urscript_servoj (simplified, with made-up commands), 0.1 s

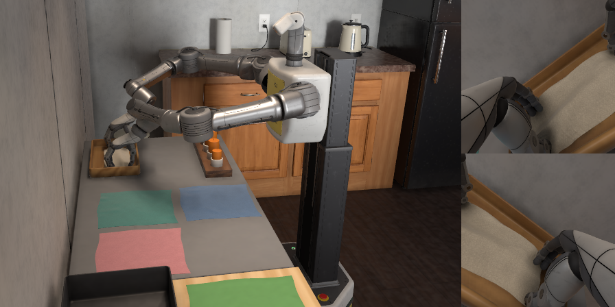R joints 75 60 -81 86 -120 50 -124, 723 -245 23, 3 0 -100, 100 0 3, 49, tips 13 18 135, 25 84 136, 6 84 135, -11 84 131. L joints 79 26 -73 75 -135 70 -108, 722 -39 24, 6 0 -100, -100 0 -6, 49, tips 13 -18 134, 24 -83 135, 6 -84 135, -11 -84 131. Torso joints 635. Base. Camera 728 1896 853, -21 -90 -38, -98 21 3
right: servoj([1.3071, 1.0462, -1.4158, 1.5021, -2.1025, 0.8667, -2.1587])
right: rq_move(133)
right: set_thumb([0.013, 0.018, 0.135])
right: set_index([0.025, 0.084, 0.136])
right: set_middle([0.006, 0.084, 0.135])
right: set_ring([-0.011, 0.084, 0.131])
left: servoj([1.3850, 0.4503, -1.2768, 1.3037, -2.3605, 1.2236, -1.8888])
left: rq_move(134)
left: set_thumb([0.013, -0.018, 0.134])
left: set_index([0.024, -0.083, 0.135])
left: set_middle([0.006, -0.084, 0.135])
left: set_ring([-0.011, -0.084, 0.131])
set_torso([0.635])
set_base([0.000, 0.000, 0.0000])

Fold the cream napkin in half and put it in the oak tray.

right: servoj([1.3009, 1.0503, -1.4177, 1.5131, -2.1134, 0.8649, -2.1478])
right: rq_move(121)
right: set_thumb([0.012, 0.013, 0.134])
right: set_index([0.024, 0.084, 0.136])
right: set_middle([0.006, 0.083, 0.136])
left: servoj([1.3821, 0.4506, -1.2809, 1.3139, -2.3666, 1.2271, -1.8780])
left: rq_move(125)
left: set_thumb([0.013, -0.015, 0.135])
left: set_middle([0.006, -0.083, 0.136])
set_base([0.000, 0.000, -0.0002])
